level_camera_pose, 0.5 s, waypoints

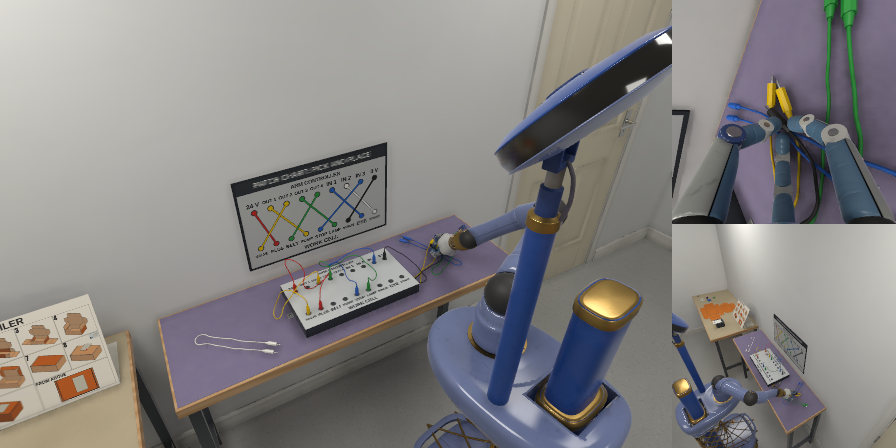R 355 1137 1435, -30 68 67, 27 74 -62, 11, tips 0 -12 147, 12 6 147, -14 6 147. Base. Camera 1157, -3 57 82, 100 6 0
R589784609470568567527574438011t500500500i500500500m500500500 B500500500

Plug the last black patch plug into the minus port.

R589784609471568568527574438000t500508498i491495497m508497497
